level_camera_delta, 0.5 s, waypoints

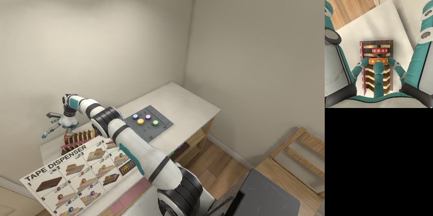R -624 703 525, -40 88 -25, 53 45 72, 98, tips 0 -119 127, 112 -37 129, 18 26 148, 12 -17 93, -32 -10 148. Base. Camera 1599, 0 68 74, 100 0 0

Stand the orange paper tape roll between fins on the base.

R500510499497501507485t500501500i500500499m493494497r500500500l508504497 B500500500
